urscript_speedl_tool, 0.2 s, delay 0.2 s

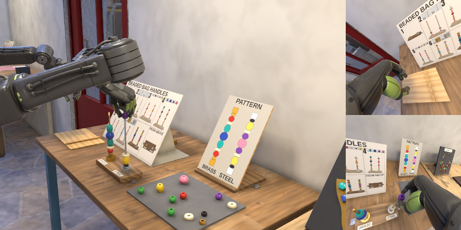R -158 311 1093, -1 96 30, 100 0 1, 8, tips 15 31 124, 15 64 125, 7 45 64, -10 42 57, -22 41 52. L -439 340 1440, 1 100 0, -60 1 -80, 25, tips 15 -27 125, 23 -67 125, 6 -66 126, -10 -40 66, -21 -39 60. Base. Camera 547, 0 27 96, 100 -2 0

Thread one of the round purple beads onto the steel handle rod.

speedl(in_tool([-0.010, 0.000, 0.025, 0.00, 0.00, 0.00]), a=5) # right
rq_move(255) # right
set_thumb([0.000, 0.000, 0.000]) # right
set_index([0.000, 0.000, 0.000]) # right
set_middle([0.000, 0.000, 0.000]) # right
set_ring([0.000, 0.000, 0.000]) # right
set_little([0.000, 0.000, 0.000]) # right
speedl(in_tool([0.000, 0.000, 0.000, 0.00, 0.00, 0.00]), a=5) # left
rq_move(189) # left
set_thumb([0.000, 0.000, 0.000]) # left
set_index([0.000, 0.000, 0.000]) # left
set_middle([0.000, 0.000, 0.000]) # left
set_ring([0.000, 0.000, 0.000]) # left
set_little([0.000, 0.000, 0.000]) # left
set_base([0.000, 0.000, 0.00])
